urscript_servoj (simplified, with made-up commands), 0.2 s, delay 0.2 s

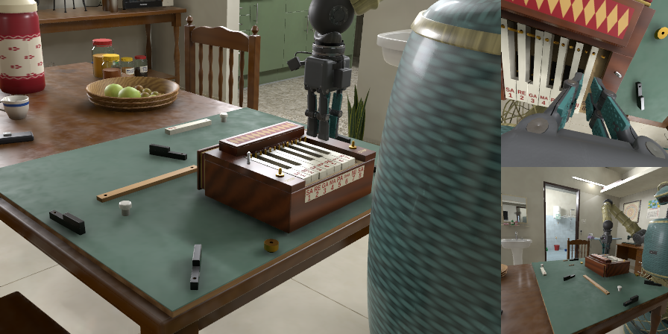R joints 157 43 24 136 118 56 58, 504 -241 155, 0 0 -100, -2 -100 0, 17. Torso joints 507. Base. Camera -169 682 508, 64 -68 -36, -72 -70 3
servoj([2.7342, 0.7468, 0.4180, 2.3719, 2.0614, 0.9799, 1.0169])
rq_move(217)
set_torso([0.507])
set_base([0.000, 0.000, 0.0000])

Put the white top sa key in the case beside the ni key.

servoj([2.6933, 0.6944, 0.4367, 2.1767, 2.1701, 1.0257, 1.0702])
rq_move(162)
